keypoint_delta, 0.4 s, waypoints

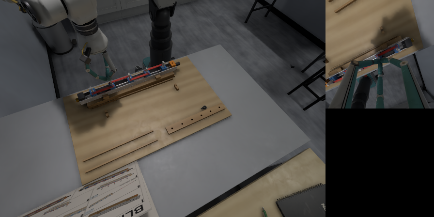R -197 488 406, 0 100 0, -86 0 51, 0, tips 0 -4 200, 6 4 200, -5 4 200. Base. Camera 607, 3 87 49, 100 -3 0

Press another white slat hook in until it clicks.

R500513500501499501500499500t500505497i495496498m506495498 B500500500
